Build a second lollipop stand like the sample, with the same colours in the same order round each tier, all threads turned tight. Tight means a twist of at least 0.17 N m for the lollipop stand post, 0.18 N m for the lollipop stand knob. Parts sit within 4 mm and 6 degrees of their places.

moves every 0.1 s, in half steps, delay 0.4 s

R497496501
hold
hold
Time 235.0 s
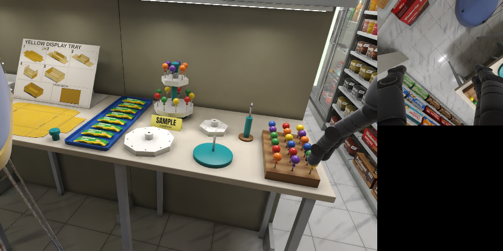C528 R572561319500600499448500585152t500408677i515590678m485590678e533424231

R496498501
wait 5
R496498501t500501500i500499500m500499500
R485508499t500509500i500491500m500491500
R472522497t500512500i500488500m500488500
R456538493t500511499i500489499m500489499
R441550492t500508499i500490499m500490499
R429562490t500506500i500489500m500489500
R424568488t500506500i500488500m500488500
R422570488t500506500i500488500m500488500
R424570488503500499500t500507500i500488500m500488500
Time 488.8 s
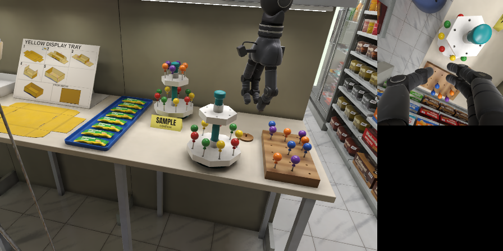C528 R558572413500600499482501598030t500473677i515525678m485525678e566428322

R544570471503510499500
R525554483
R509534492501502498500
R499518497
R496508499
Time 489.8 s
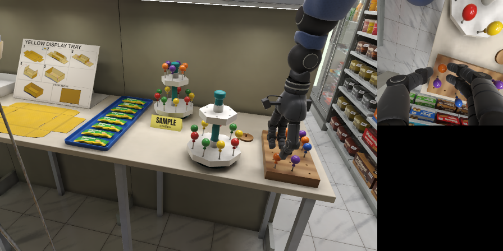C528 R574599402500600500499500600030t500473677i515525678m485525678e568435326

hold
R497506501
R499516502
R499522502
R497522501
R498520499
R498516499t500505500i500496500m500497500
R498510499i500495500m500496500
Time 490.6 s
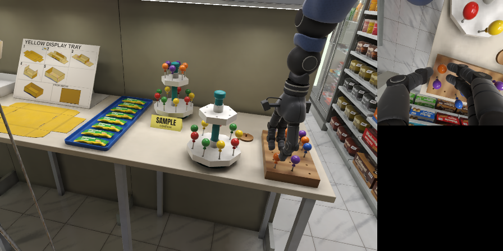C528 R574601402500600500499500600030t500473677i515525678m485525678e568435327

R496504499t500506500i500495500m500496500
Rt500506500i500495500m500496500e501510503
Rt500504500i500496500m500496500
Rt500502499i500499500m500499500
Rt500507497i500495498m500496498
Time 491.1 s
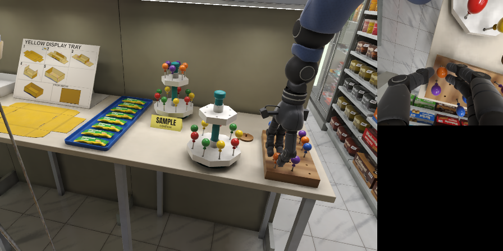C528 R575607403500600500499500600022t500477677i515522678m485522678e569437331

R498496499t500512495i500492497m500492497
R498480499t500513495i500491496m500491497
R498464499i500490496m500490497
R498450499
R496440501i500491497
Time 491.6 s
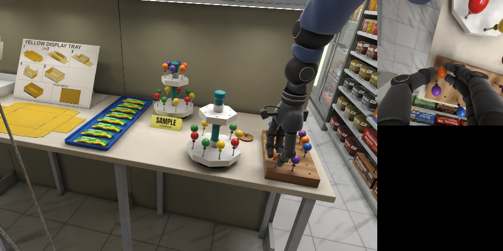C528 R574607402500600500499500600018t500480677i515519678m485521678e569438330

R483430511e494488475
R473424523
R457424538
R445426549
R441426556
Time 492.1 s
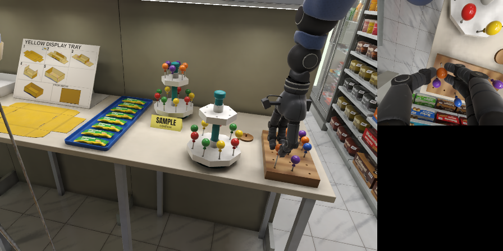C528 R574597403500600500499500600015t500481676i515519678m485520678e568434325

R441424554e505506516
R440424551
R438426553499500502500
R436434552
R436444550
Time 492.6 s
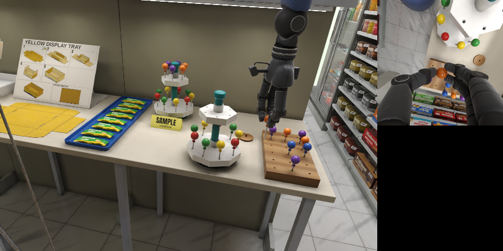C528 R563578413501600500499500600015t500481676i515519678m485520678e567430323

R441464541
R454484531
R471504517
R485514507e504514518
R491514501e503512510
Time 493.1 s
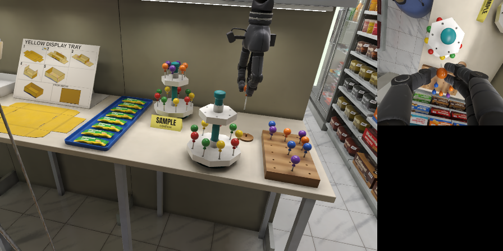C528 R548560426500600500499500600015t500481676i515519678m485520678e568432329

R496506499
R497502497
hold
hold
R498498499
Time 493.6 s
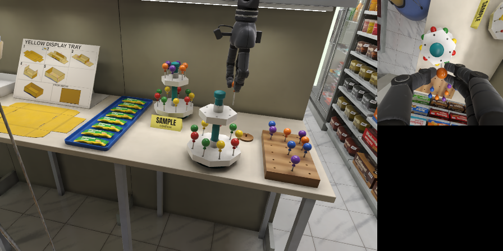C528 R541561431500600500498500600015t500481676i515519678m485520678e569435335

hold
hold
hold
R496498499
R494502498
R492506497
